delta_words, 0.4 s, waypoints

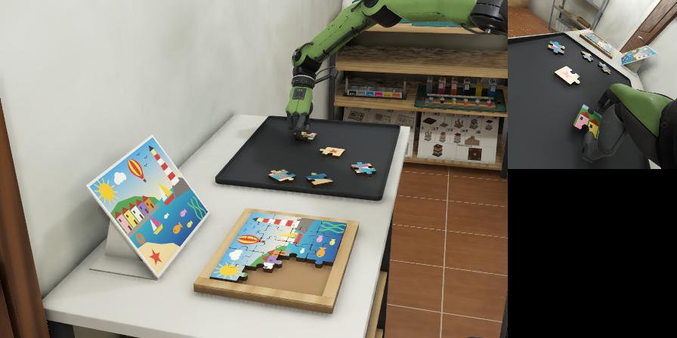R 121 610 1598, 2 100 -1, -33 -1 -94, 28, tips 17 18 107, 16 76 108, 7 45 63, -10 43 55. Base. Camera 623, -1 40 91, 100 3 0

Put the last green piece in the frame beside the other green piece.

R up 18 away 1 close 15t500509498i501491497m500500500r500500500 B500500500
